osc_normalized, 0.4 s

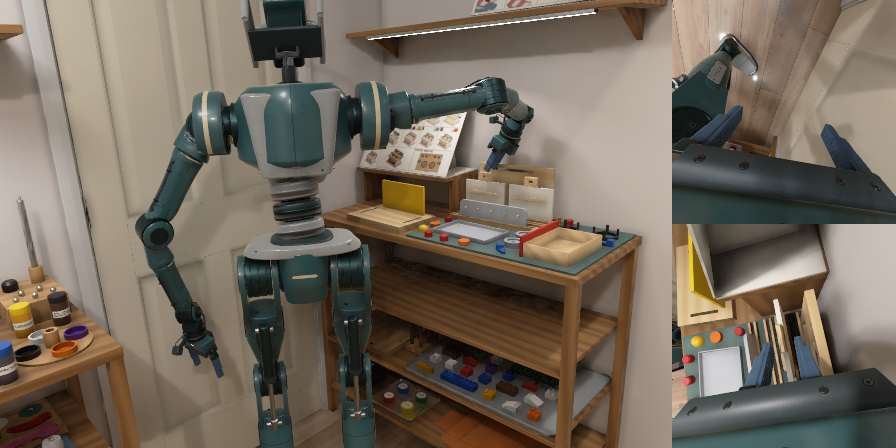R 358 -658 1044, 40 31 -86, 62 -79 0, 30. L 130 327 514, 14 -14 -98, 72 70 0, 110. Base. Camera -1391 -4 1387, 96 -6 -28, -8 -99 -6

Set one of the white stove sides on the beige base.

[0.041, 0.054, -0.147, 0.007, 0.012, -0.014, 0.46, 0.000, 0.000, 0.000, 0.000, 0.000, 0.000, -1.00, 0.000, 0.000, 0.000]
